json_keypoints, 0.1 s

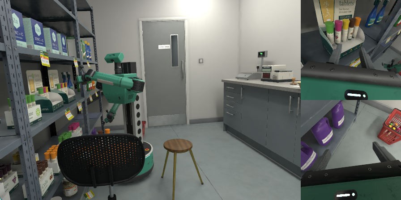R -68 -346 533, -43 -70 -57, -90 32 29, 110. L 536 -18 1079, -7 -96 -27, -100 8 0, 46. Base. Camera 1530 1391 1170, -81 -56 -17, -56 83 -5
{"right": {"points": [-16.1, -261.5, 600.4, -9.4, -366.7, 513.7, -126.5, -324.9, 551.4]}, "left": {"points": [544.9, 97.3, 1111.3, 503.2, -15.3, 1078.5, 569.1, -20.3, 1078.6]}, "base": [0.0, 0.0, 0.000]}

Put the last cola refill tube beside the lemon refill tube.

{"right": {"points": [-16.1, -261.3, 600.6, -9.3, -366.4, 513.8, -126.5, -324.7, 551.6]}, "left": {"points": [529.1, 151.5, 1100.6, 497.3, 36.3, 1066.0, 563.3, 37.0, 1065.8]}, "base": [0.1, 0.0, 0.000]}
